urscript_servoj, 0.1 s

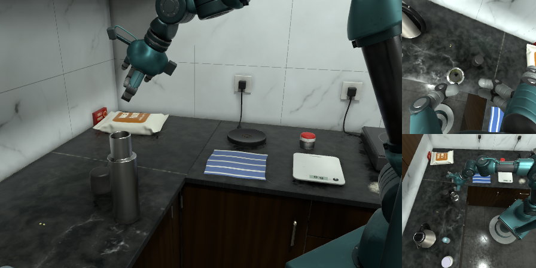R joints -37 17 91 -3 38 66, 542 410 360, 42 37 -83, 85 -49 22, 34, tips 0 -27 129, 35 102 130, 12 25 130, -12 25 130, -35 102 129. Camera -269 666 571, 81 -47 -36, -50 -87 1
servoj([-0.6442, 0.2997, 1.5904, -0.0503, 0.6554, 1.1452])
rq_move(187)
set_thumb([0.000, -0.027, 0.129])
set_index([0.035, 0.102, 0.130])
set_middle([0.012, 0.025, 0.130])
set_ring([-0.012, 0.025, 0.130])
set_little([-0.035, 0.102, 0.129])

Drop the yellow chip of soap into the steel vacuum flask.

halt
